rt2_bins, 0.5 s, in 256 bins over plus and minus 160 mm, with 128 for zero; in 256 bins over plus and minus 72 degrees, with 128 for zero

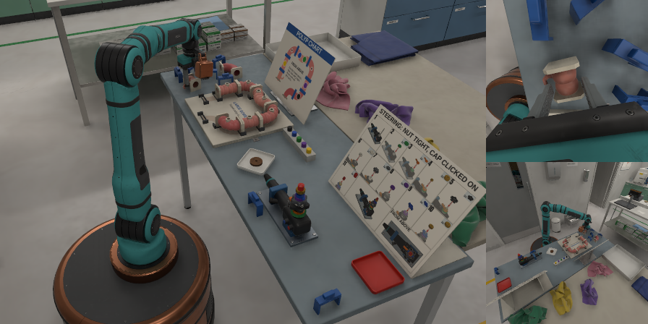R 584 323 894, 0 0 -100, 100 -9 0, 53. Base. Camera -420 -1108 1848, 52 58 -63, 74 -67 0

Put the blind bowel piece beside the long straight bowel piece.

0 127 128 123 128 128 128 132 128 128 128
